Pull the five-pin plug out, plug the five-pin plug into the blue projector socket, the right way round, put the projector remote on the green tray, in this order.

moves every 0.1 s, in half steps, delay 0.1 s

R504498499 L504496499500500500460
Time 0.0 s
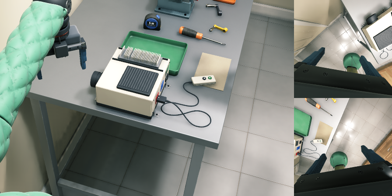C546 R622682548500600500593500538110e729643482 L450693457500600500593500538110e432655332

L518502505501496502460
L542512514504488505460
R504498499 L571524523506480506460
L590532530507474508476e508492550
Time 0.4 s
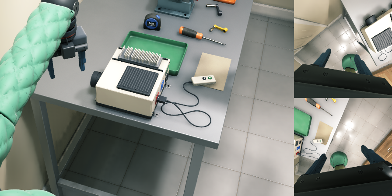C546 R622682548500600500593500538110e729644482 L456695459498600502590501543063e433655333

L599536533507472508500e511486560
L602534534509472508500e513488567
L599534533509472508500e515492571
L597534534509472510500e519488578
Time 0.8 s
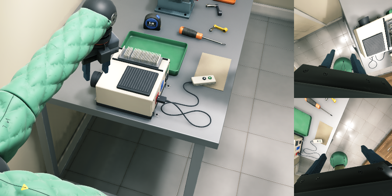C546 R622682548500600500593500538110e729643482 L475703466491599506580503560050e434653342

R501496497 L597534534509472510500e523488585
L599536533509472508500e529484591
L599536533509472508500
L599534533509472508500
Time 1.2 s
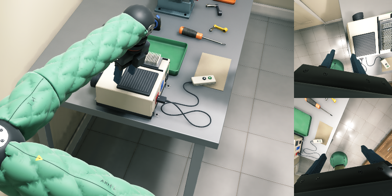C546 R622682548500600500593500538110e729644482 L495711473483598509566504575050e439650356

L598536531509472508500
L596536532509470508500e549490606
L594534531509472510500
L596534530507472510500
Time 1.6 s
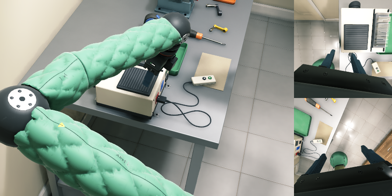C546 R622682548500600500593500538110e729643482 L515719479475596511548503587050e447647375

L587544529507474508500
L566558529506476506500e553520592
L534566521506484504500e536528566
L502562512e514534536
